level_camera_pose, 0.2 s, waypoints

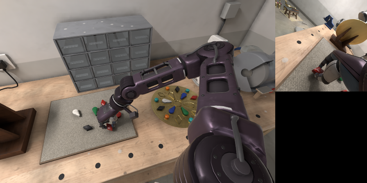R -115 488 276, 0 100 0, -96 0 -28, 7, tips 12 25 104, 13 53 105, 5 36 57, -8 34 51, -18 33 47. Base. Head -43 46. Camera 1407, 0 72 69, 100 0 0
R471622319500600500404500472007t500500500i500500500m500500500r500500500l500500500 B500500500 E500500

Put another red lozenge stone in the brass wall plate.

R481617322501600498402501482000t501514495i502486495m500500497r500500498l500500499 E501500
